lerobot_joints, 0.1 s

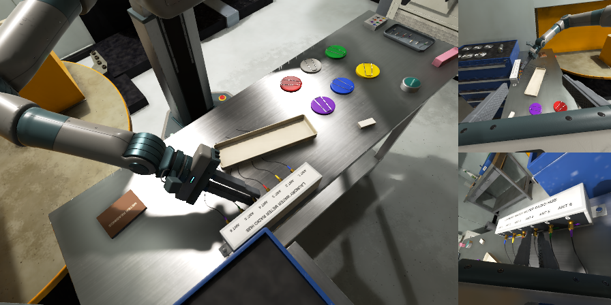R joints 74 65 -94 101 -105 17 63, 722 -314 33, 67 50 -55, -6 -71 -71, 15. L joints 59 32 -17 85 -70 96 -42, 646 162 293, -6 -92 -38, -100 4 5, 128. Torso joints 676. Camera 901 -471 600, -46 30 -84, 67 74 -10
{"right_j1.pos": 73.8, "right_j2.pos": 64.9, "right_j3.pos": -93.7, "right_j4.pos": 101.1, "right_j5.pos": -105.4, "right_j6.pos": 16.7, "right_j7.pos": 62.9, "right_grip.pos": 12, "left_j1.pos": 58.8, "left_j2.pos": 31.5, "left_j3.pos": -17.5, "left_j4.pos": 85.4, "left_j5.pos": -69.7, "left_j6.pos": 96.1, "left_j7.pos": -41.8, "left_grip.pos": 100, "t1.pos": 676.3}

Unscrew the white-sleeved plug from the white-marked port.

{"right_j1.pos": 69.6, "right_j2.pos": 65.5, "right_j3.pos": -90.7, "right_j4.pos": 98.8, "right_j5.pos": -85.6, "right_j6.pos": 11.3, "right_j7.pos": 45.6, "right_grip.pos": 0, "left_j1.pos": 58.8, "left_j2.pos": 31.5, "left_j3.pos": -17.5, "left_j4.pos": 85.5, "left_j5.pos": -69.7, "left_j6.pos": 96.2, "left_j7.pos": -41.8, "left_grip.pos": 100, "t1.pos": 675.8}
